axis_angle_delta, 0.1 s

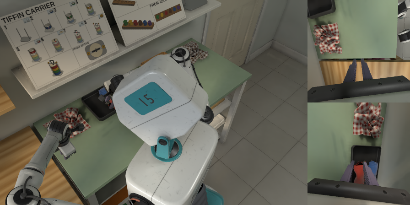R 546 -272 891, 43 -14 -89, 81 -37 45, 35. L 525 84 901, 25 -7 -97, -93 27 -26, 18. Base. Camera -133 433 1942, 34 -58 -74, -86 -51 0

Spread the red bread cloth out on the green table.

right position: 0.1 3.7 -0.5; rotation: 0.04 0.92 0.39 3.9
left position: 0.0 0.0 0.0
base: 0.0 0.0 0.0
